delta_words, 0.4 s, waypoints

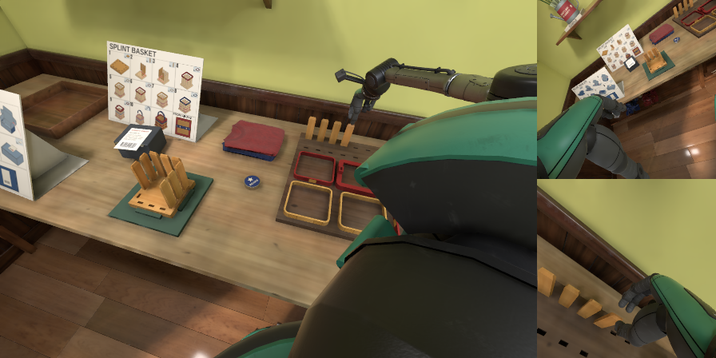R 319 422 697, 0 100 -1, 26 1 96, 20, tips 15 29 124, 24 64 126, 6 64 125, -10 40 66, -21 39 59. L -561 76 -156, -1 100 -1, -9 -1 -100, 96, tips 15 12 123, 21 -106 124, 4 -106 125, -13 -107 122, -28 -104 102. Base. Head -44 45. Camera 564, 3 73 68, 100 -4 0

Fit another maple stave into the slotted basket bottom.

R right 2 down 39 tipaway 1 close 1t500500500r500500500l500500499 L right 0 B500500500
